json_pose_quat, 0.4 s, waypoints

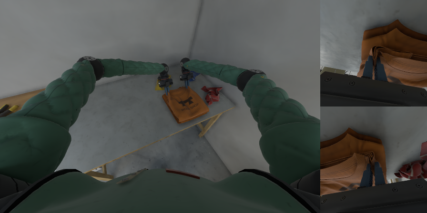R 878 -255 868, -46 -20 -87, 41 -91 -1, 7. L 793 -67 869, -46 -20 -87, 41 -91 -1, 6. Base. Head 0 53. Camera 142 -3 1553, 60 0 -80, 0 -100 0
{"right": {"position": [0.878, -0.255, 0.868], "rotation": [0.050, 0.944, 0.203, -0.254], "gripper": 0.007}, "left": {"position": [0.793, -0.067, 0.869], "rotation": [0.051, 0.945, 0.201, -0.253], "gripper": 0.006}, "base": [0.000, 0.000, 0.000], "head": [0.000, 0.919]}

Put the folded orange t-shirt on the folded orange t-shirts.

{"right": {"position": [0.880, -0.252, 0.867], "rotation": [0.051, 0.944, 0.203, -0.253], "gripper": 0.008}, "left": {"position": [0.794, -0.066, 0.867], "rotation": [0.051, 0.945, 0.201, -0.254], "gripper": 0.007}, "head": [-0.001, 0.919]}
